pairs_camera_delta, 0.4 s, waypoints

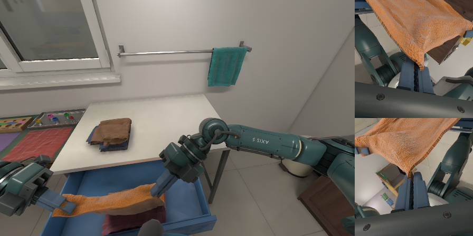R -51 185 354, -67 74 1, 64 57 52, 3. L -256 213 327, 77 60 21, 63 -70 -33, 3. Base. Camera 1337, 0 -80 -60

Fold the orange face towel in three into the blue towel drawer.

R: position x=+0 y=-4 z=+1 rotation rx=-0.1 ry=+0.1 rz=+0.0 grip=-3 | L: position x=-1 y=-4 z=+1 rotation rx=-0.1 ry=+0.0 rz=-0.1 grip=-3 | base forward=+0 left=+0 turn_left=+0.0
